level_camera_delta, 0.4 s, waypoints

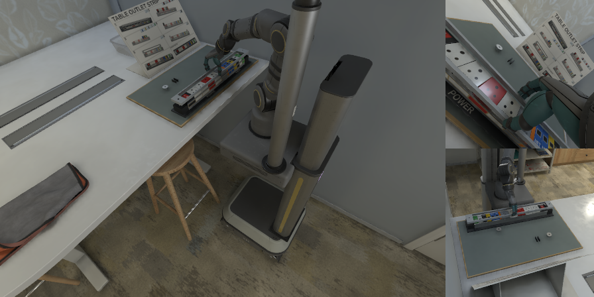R -74 529 893, 1 100 0, -80 0 59, 52, tips 13 7 105, 17 71 105, 4 71 105. Base. Camera 1607, -5 77 64, 100 6 0

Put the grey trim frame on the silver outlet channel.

R500506500500500500486t503538490i499474495m500484497 B500500500
